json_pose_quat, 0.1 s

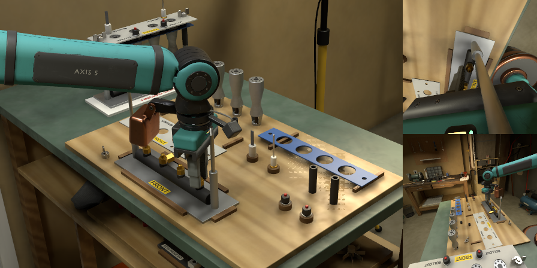R 657 -130 921, 0 0 -100, -76 -65 0, 24. Camera 218 -1101 1608, 37 79 -48, 89 -44 -5
{"arm": {"position": [0.657, -0.130, 0.921], "rotation": [0.000, -0.909, 0.417, 0.001], "gripper": 0.024}}

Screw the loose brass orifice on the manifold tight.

{"arm": {"position": [0.658, -0.130, 0.921], "rotation": [0.000, -0.910, 0.414, 0.002]}}
